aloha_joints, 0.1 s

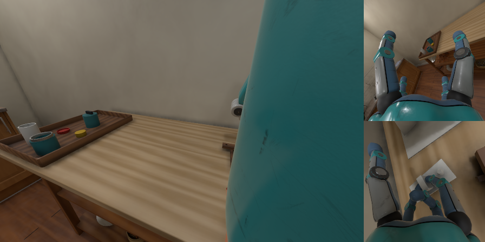R joints 27 94 -98 81 -97 59 157, 30 -749 43, -63 -31 -71, 64 32 -70, 59, tips 0 -89 114, 11 0 125, 0 -17 79, -11 0 125. L joints -8 37 35 134 -70 66 -122, 343 318 389, 59 -80 -7, -80 -59 5, 126, tips 0 73 123, 73 0 123, 0 -73 123, -73 0 123. Torso joints 611. Base. Head -60 23. Camera 122 -81 361, 46 -79 -40, -87 -50 0
[-0.136, 0.648, 0.610, 2.332, -1.229, 1.149, -2.134, 1.00, 0.000, 0.073, 0.123, 0.073, 0.000, 0.123, 0.000, -0.073, 0.123, -0.073, 0.000, 0.123, 0.463, 1.647, -1.703, 1.419, -1.689, 1.026, 2.740, 0.47, 0.000, -0.089, 0.114, 0.011, 0.000, 0.125, 0.000, -0.017, 0.079, -0.011, 0.000, 0.125, 0.611, 0.000, 0.000, 0.000, -1.047, 0.407]

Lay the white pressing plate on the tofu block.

[-0.136, 0.649, 0.609, 2.332, -1.230, 1.149, -2.134, 1.00, 0.000, 0.073, 0.123, 0.073, 0.000, 0.123, 0.000, -0.073, 0.123, -0.073, 0.000, 0.123, 0.479, 1.713, -1.692, 1.479, -1.690, 1.052, 2.727, 0.46, 0.000, -0.089, 0.114, -0.001, 0.000, 0.119, 0.000, -0.017, 0.080, 0.001, 0.000, 0.119, 0.611, 0.000, 0.000, 0.000, -1.044, 0.408]
